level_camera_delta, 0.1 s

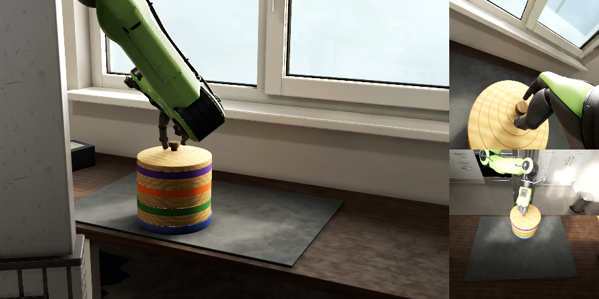R -128 437 1593, -6 100 5, 74 1 68, 28, tips 15 17 124, 15 76 126, 7 43 74, -10 40 66. Camera 668, 0 28 96, 100 -1 0

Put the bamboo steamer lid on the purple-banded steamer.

R509474502501506496523t500484500i500516500m500500500r500500500
